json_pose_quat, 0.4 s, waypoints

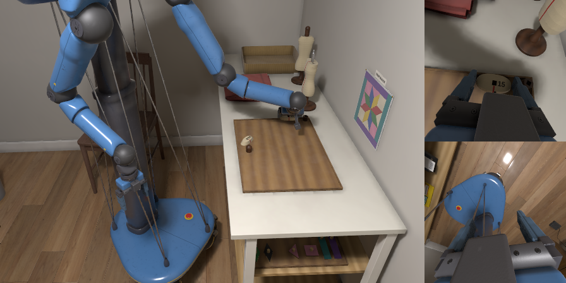R 92 -216 732, 0 0 -100, -27 -96 0, 94. L 476 489 845, -30 64 -71, 91 43 0, 81. Base. Camera 839 -885 1683, -41 70 -58, 88 48 -3
{"right": {"position": [0.092, -0.216, 0.732], "rotation": [0.000, -0.991, 0.135, 0.001], "gripper": 0.094}, "left": {"position": [0.476, 0.489, 0.845], "rotation": [0.320, -0.495, -0.781, -0.206], "gripper": 0.081}, "base": [0.000, 0.000, 0.000]}

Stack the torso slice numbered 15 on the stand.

{"left": {"position": [0.483, 0.522, 0.955], "rotation": [0.270, -0.655, -0.652, -0.270], "gripper": 0.079}}
